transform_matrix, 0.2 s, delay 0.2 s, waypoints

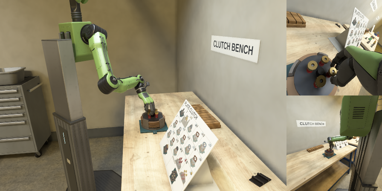R 242 -420 112, 1 0 -100, -23 -97 -1, 24, tips 9 27 123, 25 66 125, 6 66 125, -10 43 56. Base. Camera -658 -1280 646, 67 67 -32, 70 -71 -5
matrix: 0.974 -0.227 0.010 0.242 -0.227 -0.974 0.004 -0.420 0.009 -0.007 -1.000 0.112; gripper: 0.024; thumb: 0.009 0.027 0.123; index: 0.025 0.066 0.125; middle: 0.006 0.066 0.125; ring: -0.010 0.043 0.056
base: 0.000 0.000 0.000

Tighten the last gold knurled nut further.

matrix: 0.977 -0.213 0.011 0.243 -0.213 -0.977 0.008 -0.420 0.009 -0.011 -1.000 0.120; gripper: 0.027; thumb: 0.015 0.026 0.124; index: 0.024 0.067 0.125; middle: 0.006 0.068 0.125; ring: -0.010 0.040 0.065
